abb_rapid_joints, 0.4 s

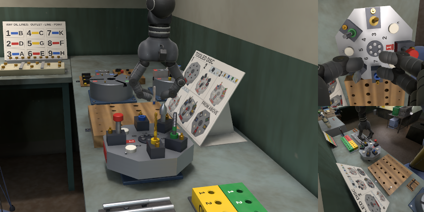R joints 9 133 -27 99 -70 40 -56, 438 -830 1034, -3 1 -100, -85 53 3, 23, tips 0 -24 159, 15 22 160, -15 21 160. Torso joints 496. Camera -167 -1609 1356, 59 74 -33, 79 -61 3
MoveAbsJ [9.2,133.2,-26.9,99.0,-69.9,40.0,-56.5], vmax, fine, tool0;
g_MoveTo 23.1;
Set_thumb [0.0,-23.9,158.7];
Set_index [15.2,22.3,160.5];
Set_middle [-15.2,21.2,159.7];
Set_torso [495.9];

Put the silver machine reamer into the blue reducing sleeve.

MoveAbsJ [3.9,132.6,-16.2,103.3,-69.5,39.8,-47.5], vmax, fine, tool0;
g_MoveTo 23.6;
Set_thumb [0.0,-24.0,159.0];
Set_index [15.2,23.0,160.7];
Set_middle [-15.2,22.2,160.1];
